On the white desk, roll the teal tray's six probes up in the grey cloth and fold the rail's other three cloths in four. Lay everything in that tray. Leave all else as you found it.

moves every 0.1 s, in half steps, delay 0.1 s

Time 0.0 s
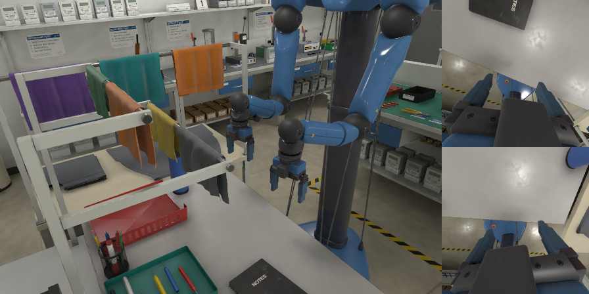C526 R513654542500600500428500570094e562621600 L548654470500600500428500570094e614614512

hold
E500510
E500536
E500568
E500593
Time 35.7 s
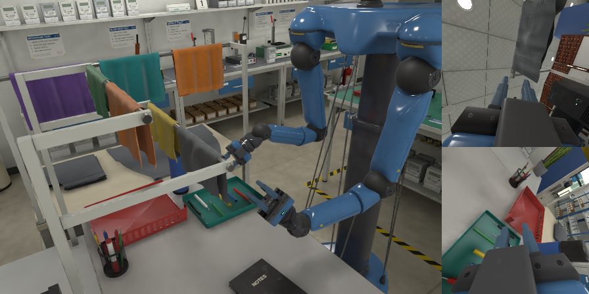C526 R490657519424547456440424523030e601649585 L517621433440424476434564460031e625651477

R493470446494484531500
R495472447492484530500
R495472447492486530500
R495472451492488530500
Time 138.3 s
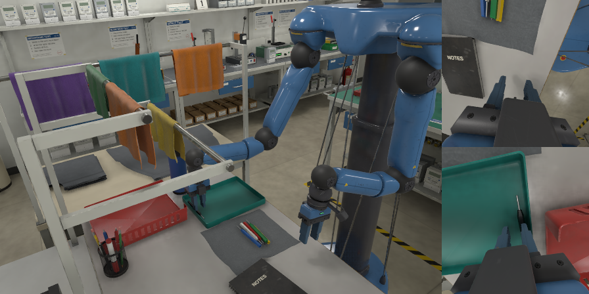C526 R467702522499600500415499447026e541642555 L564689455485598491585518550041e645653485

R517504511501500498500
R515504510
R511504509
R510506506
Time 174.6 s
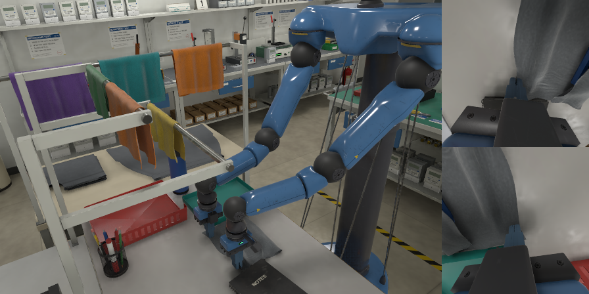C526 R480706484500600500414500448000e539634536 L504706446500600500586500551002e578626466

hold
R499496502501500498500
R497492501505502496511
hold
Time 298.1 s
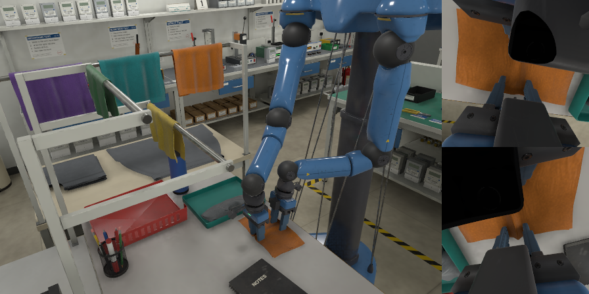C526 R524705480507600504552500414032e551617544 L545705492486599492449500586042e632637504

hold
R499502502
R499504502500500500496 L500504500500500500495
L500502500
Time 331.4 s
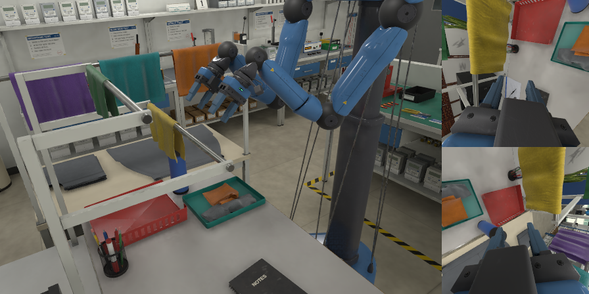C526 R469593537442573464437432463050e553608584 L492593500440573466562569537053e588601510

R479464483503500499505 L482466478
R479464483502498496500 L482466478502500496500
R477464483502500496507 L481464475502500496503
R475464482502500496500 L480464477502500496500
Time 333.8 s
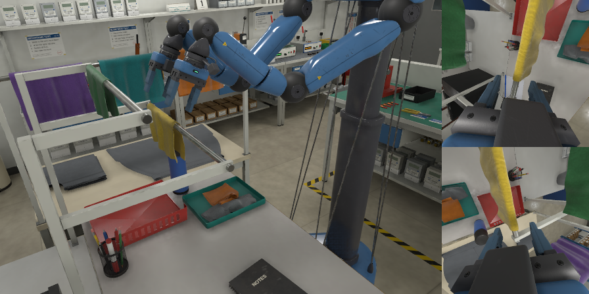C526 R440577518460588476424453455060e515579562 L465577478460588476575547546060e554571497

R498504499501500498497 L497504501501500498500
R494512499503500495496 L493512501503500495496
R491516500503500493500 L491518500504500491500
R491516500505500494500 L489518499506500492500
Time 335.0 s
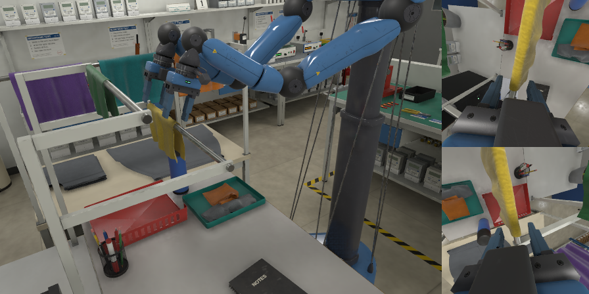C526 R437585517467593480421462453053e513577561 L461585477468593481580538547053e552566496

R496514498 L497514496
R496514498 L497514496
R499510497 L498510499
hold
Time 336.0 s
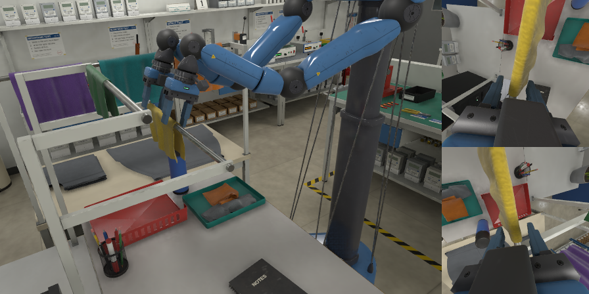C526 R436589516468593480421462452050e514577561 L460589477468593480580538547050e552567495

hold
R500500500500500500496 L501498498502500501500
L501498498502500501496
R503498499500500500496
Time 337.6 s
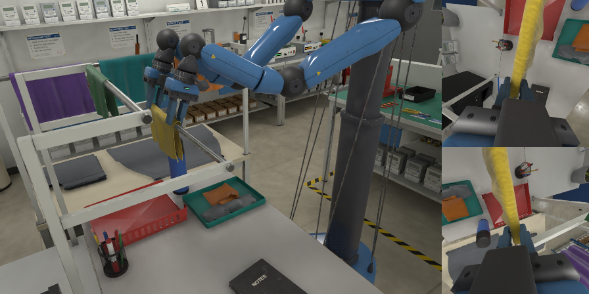C526 R436589516468593481420463452021e514577561 L460589476468593481579537548021e552566495

L496500498499500502496
R498500499500500500496
hold
hold
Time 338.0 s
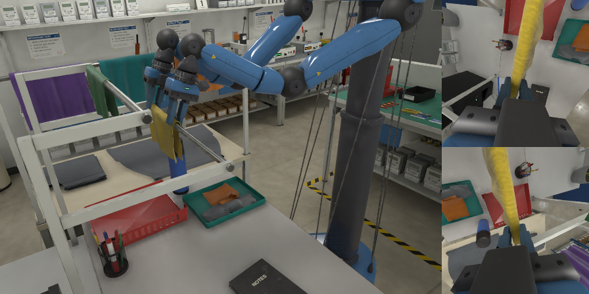C526 R436589516468593481420463452021e513577561 L460589476468593481579537548021e552566495

L496498498
R498498499
R498496499 L498496499
hold
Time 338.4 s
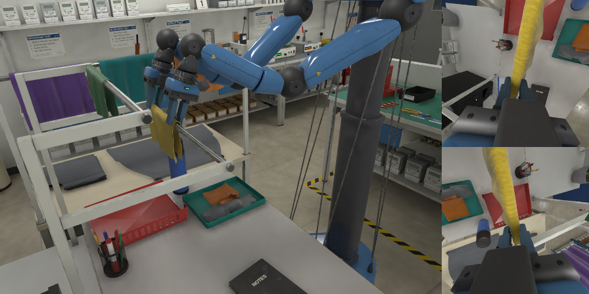C526 R436589516468593481420463452021e513577561 L460589477468593481579537548021e552566495

R500494500 L498494499
L498492499
R500494500 L500492500
R500492500 L500490500
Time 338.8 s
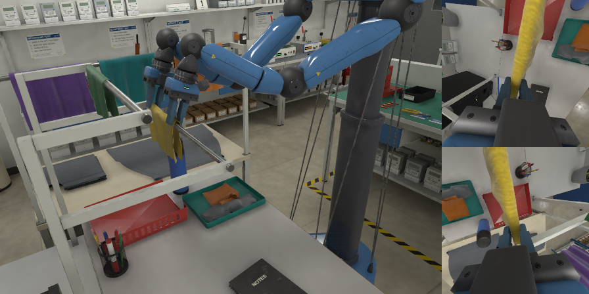C526 R436589516469593481420463452021e513577561 L460589477468593481579537548021e552566495

R500492500
R500492500 L500490500
R498496499499500502496 L498494499
R498500499 L496498498500500500496
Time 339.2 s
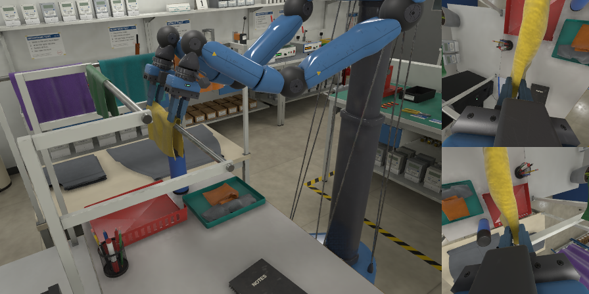C526 R437587517468593481420463452017e513577561 L461587477468593481579538548017e552566495

R500500500 L498498499
R502496501500500500496 L500496500
R502494501 L502496501
R500496500500500500497 L500496500500500500497
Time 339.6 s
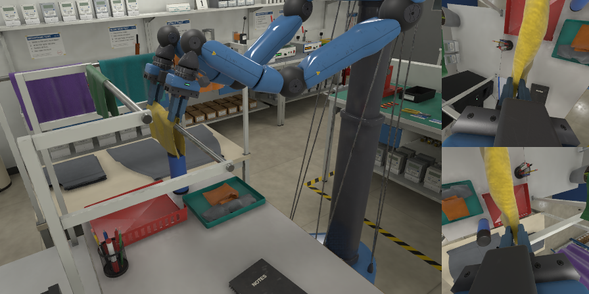C526 R437586517468593481421462452014e513577561 L461586477468593481579538548013e552566495

R500496500 L500496500
R502494501500500500497 L502494501500500500497
R504494502 L504494502
R505494503 L505494503
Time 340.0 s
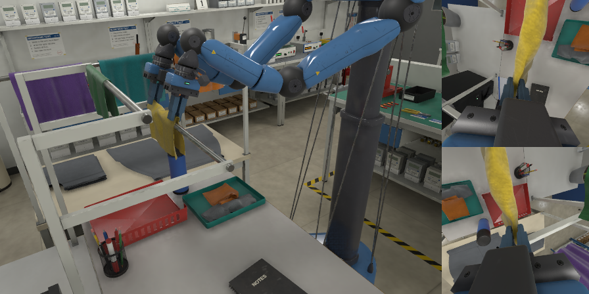C526 R437585517468593481420462452012e513576561 L461586477468593481579537548012e551566495

R504492502 L504492502
R504492502 L504492502
R502492501 L502492501
R502494501 L502494501
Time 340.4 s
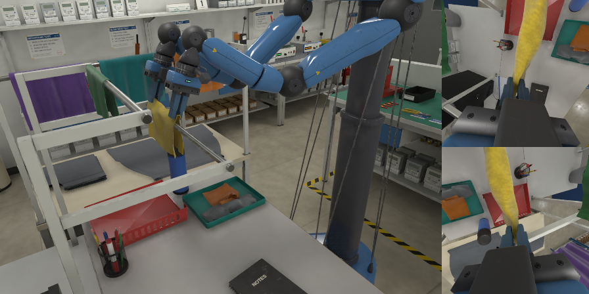C526 R438584517468593481421462452012e513576561 L461584477468593481579537548012e551566496

L502494501
R502498501
hold
hold
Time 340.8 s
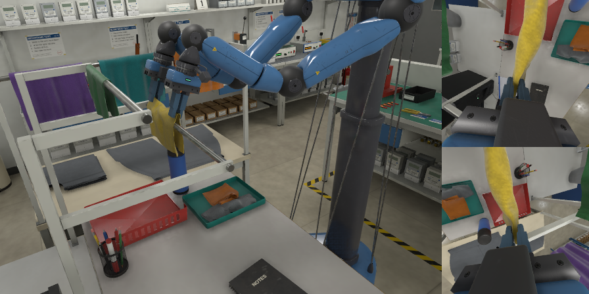C526 R438583517468593481420462452012e513576561 L462583477468593481579537548012e551566496

hold
hold
hold
hold
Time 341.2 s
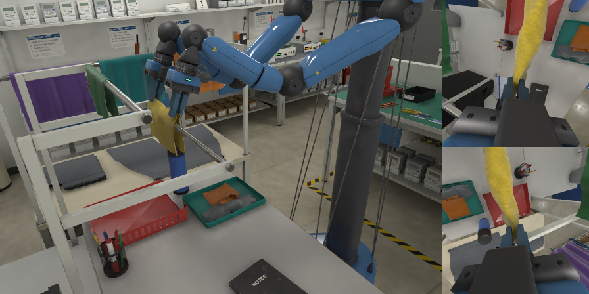C526 R438583517468593481420462452012e513576561 L462583477468593481579537548012e551565496

hold
hold
hold
hold
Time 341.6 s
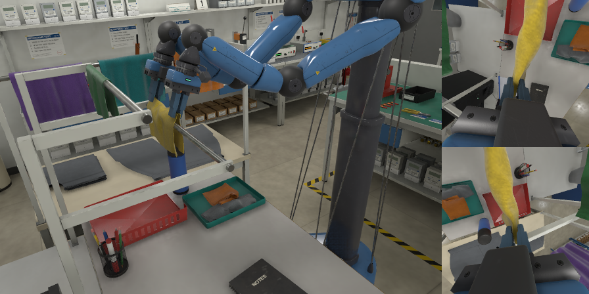C526 R438583517468593481420462452012e513576561 L462583477468593481579537548012e551565496

hold
hold
hold
hold
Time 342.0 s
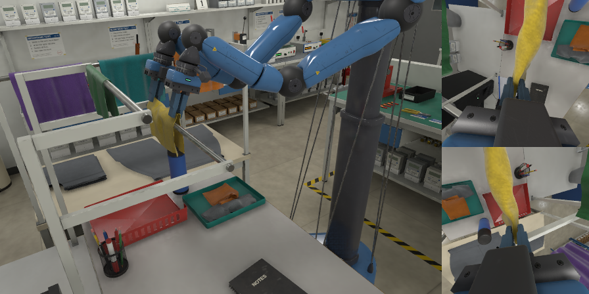C526 R438583517468593481420462452012e513576561 L462583477468593481579537548012e551565496

hold
hold
hold
hold
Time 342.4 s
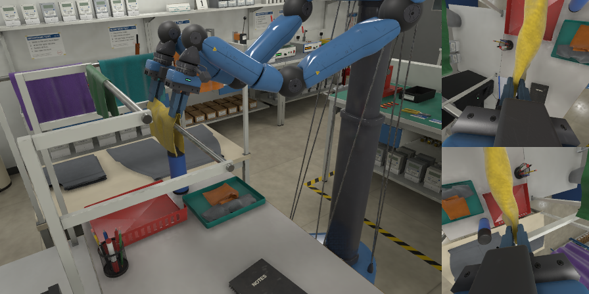C526 R438583517468593481420462452012e513576561 L462584477468593481579537548012e551565496

hold
R502498501500500500494 L502500501500500500494
R502498501500500500494 L502500501500500500494
R500500500500500500494 L500500500500500500494
R500500500
L500498500500500500495
R502498501500500500495 L502498501500500500495
R502498501500500500495 L502498501500500500495
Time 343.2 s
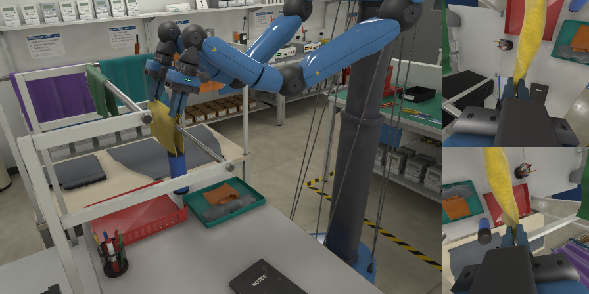C526 R438583517468593481420463452010e513576561 L462584477468593481579537548010e551565496

R500500500500500500495
R500500500
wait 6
R502500501
hold
hold
hold
hold
R505492503498500504500 L504492502498500504500
R509486504497500505500 L509486504495500506500
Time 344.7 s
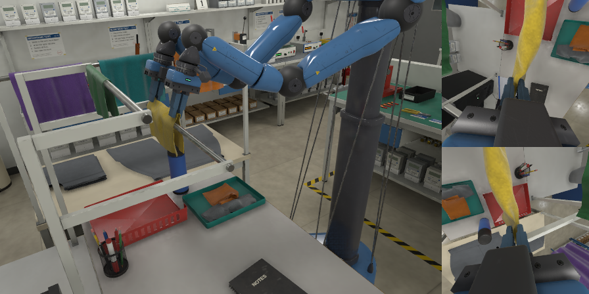C526 R438583517468593481420463452010e513576561 L462583477468593481579537548010e551565496

R510484507497500507500 L512486508495500506500
R512484508497500507500 L512486508497500507500
R514488509497500507500 L513486506497500507500
R514490509495500506500 L514490507495500506500
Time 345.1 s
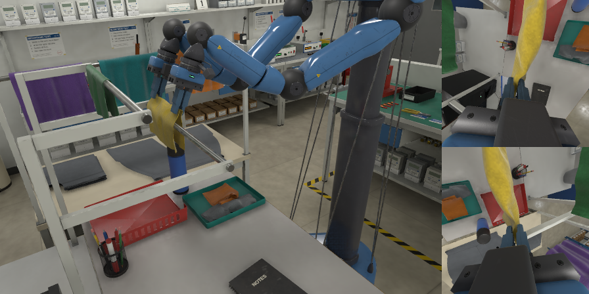C526 R440580519463591479422458453010e515579562 L464581479463590478577543547010e553569497

R512492508495500506500 L514492507495500506500
R514494509497500507500 L516496508497500507500
R518496509497500507500 L516496508497500507500
R520498509497500507500 L520498509495500506500
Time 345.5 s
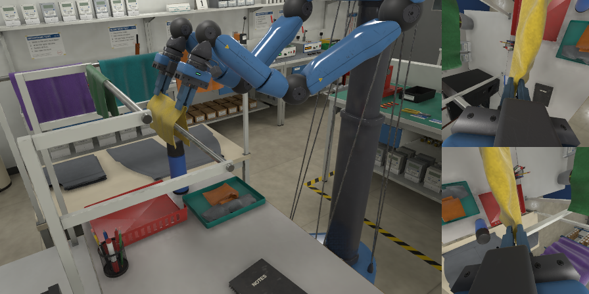C526 R443579521459588476425452455010e517582563 L467579480459588475575548546010e556574499

R523500509497500507500 L523500511495500506500
R526502510495500506500 L526502510497500507500
R529502509495500506500 L527502508497500507500
R529502509497500507500 L529502509495500506500
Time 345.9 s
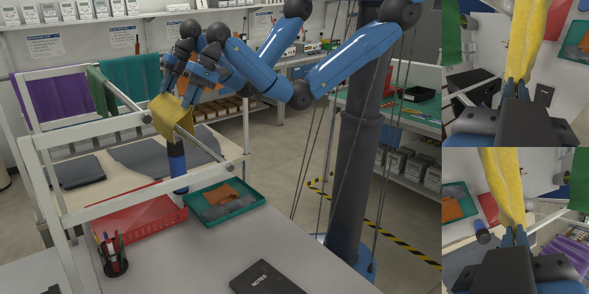C526 R447579523454584473428447457010e522587566 L471579482454584473572554544010e561579501

R530504507497500507500 L531504508495500506500
R532506507495500506500 L532504507497500507500
R534504507495500506500 L532504507497500507500
R534504507497498507500 L531506508495500506500
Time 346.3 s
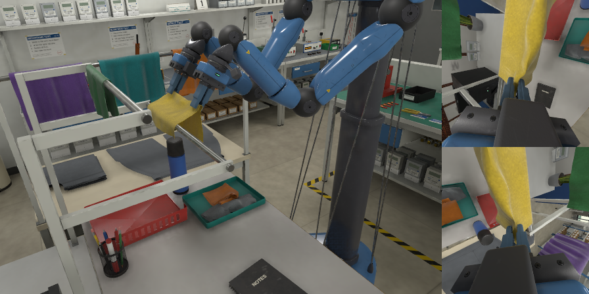C526 R454580524450581470430441459010e528593568 L478580484449581470569559542010e567586502

R532506507497500507500 L532506507495500506500
R531506506497500507500 L532506507497500507500
R531506504 L533506505
R535508501499500502500 L532508502
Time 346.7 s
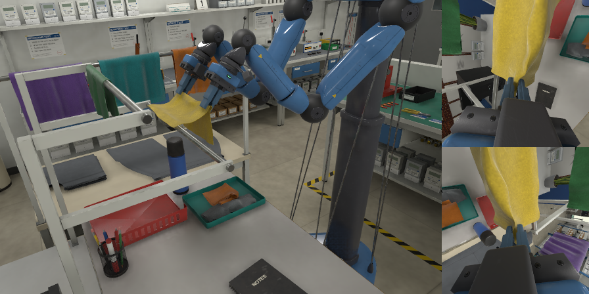C526 R461581526445577467434436460010e535598571 L485581485445577467566564540010e574592504

R534512498 L533510500497498501500
R534512498 L535512497
R537512498499500502500 L537514496
R537514496 L537514496
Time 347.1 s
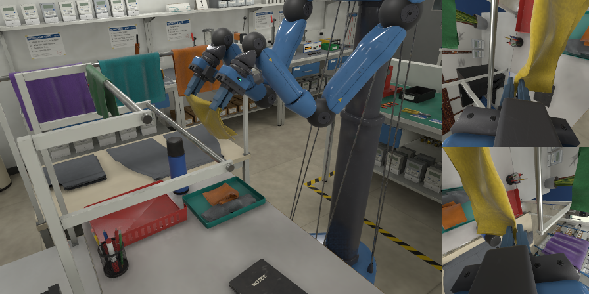C526 R468583526445576467435435460010e541602573 L492583486444576466565565540010e580597504

R539516492 L538514494499500502500
R539516492497500501500 L539516492
R539518492 L539518492
R540518490 L540520490
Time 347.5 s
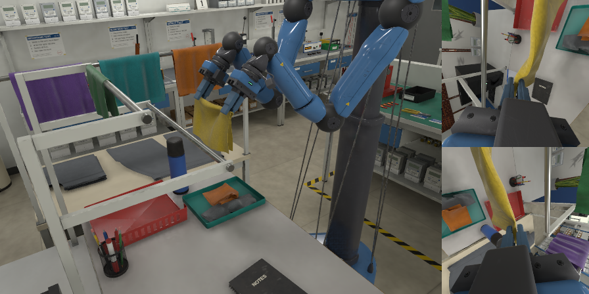C526 R477587524444575466435434461010e549605575 L501587484444575466564566539010e588601504

R540518490 L540520490499500502500
R540518490499500502500 L539520492
R539520492 L539520492
R539522492 L539520492
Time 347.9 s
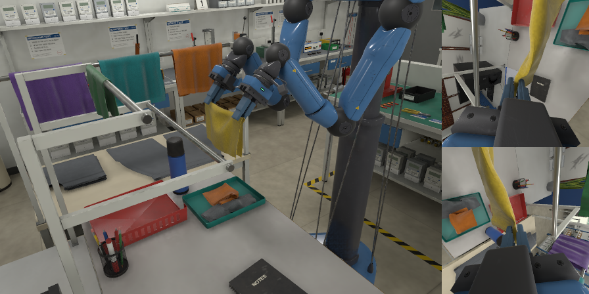C526 R486591522443575466436434462010e557608578 L510591482443575466564566539010e598606503

R541522493 L541520493501500498500
R543524494502498496500 L541522493502500496500
R543526494503498495500 L544526492502500496500
R542528491504500495500 L544528492503500495500
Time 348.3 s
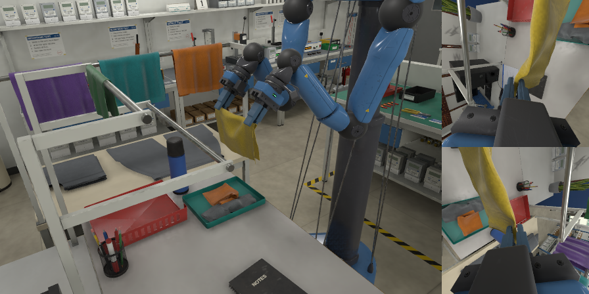C526 R495596521444575466435434461010e564610583 L518596481444576466564566539010e607609503

R545530490504500495500 L545530490503500495500
R547530489503500495500 L546532491503500495500
R546530491502500496500 L546532491503500495500
R546532491502500496500 L546532491502500496500
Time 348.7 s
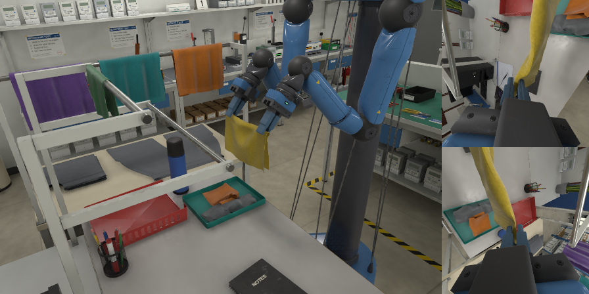C526 R504602519446578468433438459010e569611586 L528603479447578468567562540010e618611502

R544534492503500495500 L544534492502500496500
R543534494503500495500 L543532494503500495500
R541532493503500495500 L541532493504500495500
R540532495503500495500 L540534495504500495500
